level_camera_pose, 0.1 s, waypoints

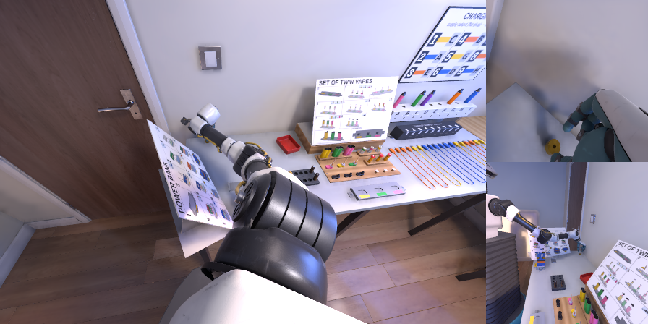R -173 604 720, -1 100 0, -31 0 95, 18, tips 15 24 125, 15 70 126, 7 43 74, -9 40 66, -21 39 60. Base. Head -69 47. Camera 647, 2 74 67, 100 -3 0
R457651430499600500469500595018t500500500i500500500m500500500r500500500l500500500 B500500500 E500500

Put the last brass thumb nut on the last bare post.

R457651430500600500467500595018l500500499 E502500
